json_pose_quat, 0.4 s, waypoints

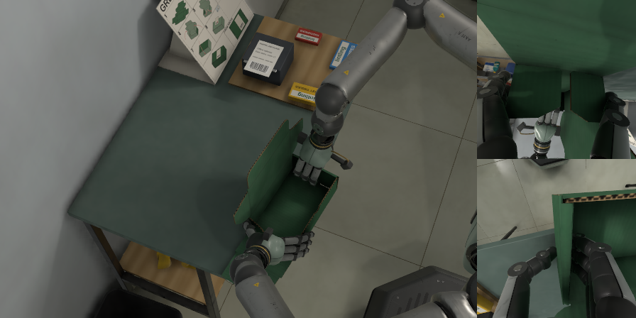R 524 -108 831, 10 7 -99, 13 99 8, 4, tips 0 -6 142, 23 15 146, 0 15 144, -23 14 146. L 538 92 837, -1 -76 -65, 100 -1 -1, 126, tips 0 86 139, 23 -78 144, 0 -80 143, -23 -80 143. Base. Camera 284 731 2371, 24 -45 -86, -92 -40 -5
{"right": {"position": [0.524, -0.108, 0.831], "rotation": [0.049, 0.069, 0.996, 0.038], "gripper": 0.004, "thumb": [0.000, -0.006, 0.142], "index": [0.023, 0.015, 0.146], "middle": [0.000, 0.015, 0.144], "ring": [-0.023, 0.014, 0.146]}, "left": {"position": [0.538, 0.092, 0.837], "rotation": [0.289, 0.643, 0.642, -0.300], "gripper": 0.126, "thumb": [0.000, 0.086, 0.139], "index": [0.023, -0.078, 0.144], "middle": [0.000, -0.080, 0.143], "ring": [-0.023, -0.080, 0.143]}, "base": [0.000, 0.000, 0.000]}

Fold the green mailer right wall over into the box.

{"right": {"position": [0.524, -0.106, 0.817], "rotation": [0.046, 0.070, 0.996, -0.007], "gripper": 0.000, "thumb": [0.000, 0.010, 0.134], "index": [0.023, 0.004, 0.141], "middle": [0.000, 0.005, 0.140], "ring": [-0.023, -0.001, 0.139]}, "left": {"position": [0.537, 0.092, 0.837], "rotation": [0.288, 0.645, 0.641, -0.301], "thumb": [0.000, 0.083, 0.141], "index": [0.023, -0.079, 0.144], "ring": [-0.023, -0.079, 0.144]}}
